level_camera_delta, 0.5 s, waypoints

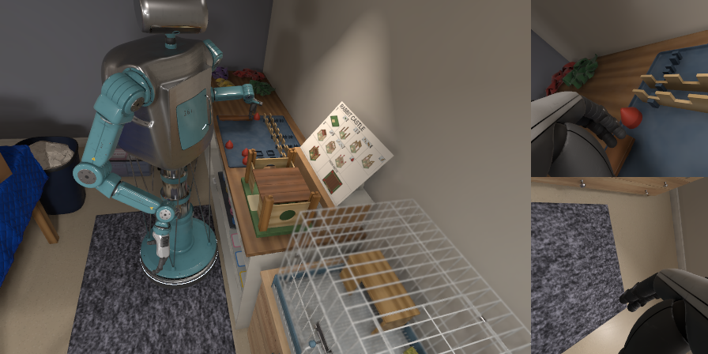R -299 1042 641, -56 83 4, 46 35 -81, 96, tips 15 -12 123, 21 106 124, 4 106 125. L 45 866 1591, 2 100 4, -24 4 -97, 58, tips 15 -11 125, 21 -83 126, 4 -83 126. Base. Camera 1774, 10 65 75, 99 -15 0

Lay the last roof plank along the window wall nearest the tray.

R500500500t500500500m500500500 L401543588495443501501t500500500i500500500m500500500 B500500500
